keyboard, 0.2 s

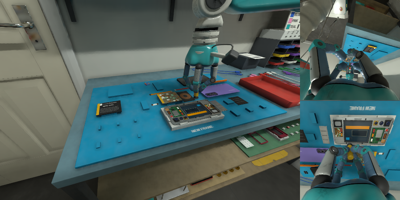R 148 178 320, 6 100 -7, -88 9 47, 7, tips 0 -10 122, 11 0 122, 0 11 123, -10 0 122. L -237 101 105, 40 91 12, -90 36 25, 6, tips 0 0 123, 19 0 91, 0 -19 91, -19 0 91. Base. Head -27 35. Camera 260, 0 57 82, 100 0 0

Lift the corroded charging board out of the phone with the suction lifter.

R> d30 r1 s18 i2 j4 x7
